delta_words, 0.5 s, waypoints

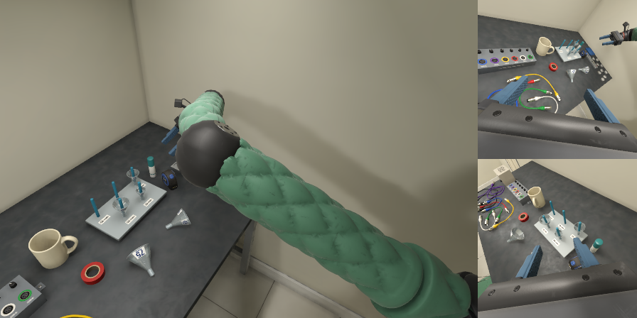R -193 608 766, -66 64 -39, -51 0 86, 61. L -329 547 99, -14 52 84, 90 -29 33, 110. Camera 837, 5 64 76, 100 -8 0

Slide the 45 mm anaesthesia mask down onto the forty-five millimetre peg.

done
